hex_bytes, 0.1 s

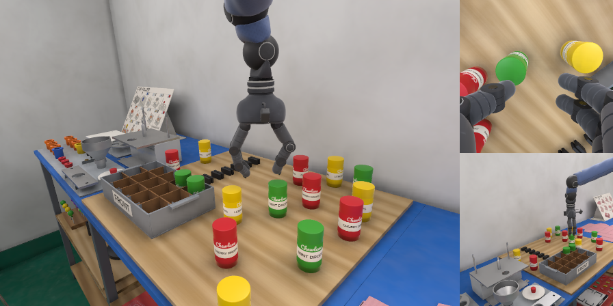R 63 250 630, -1 100 0, -100 -1 5, 53, tips 0 -39 177, 15 37 178, -15 38 178. Base. Camera 388, -2 32 95, 100 5 0

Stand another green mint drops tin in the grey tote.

82B77682E800800800A5F800800800800800800800800800800800800
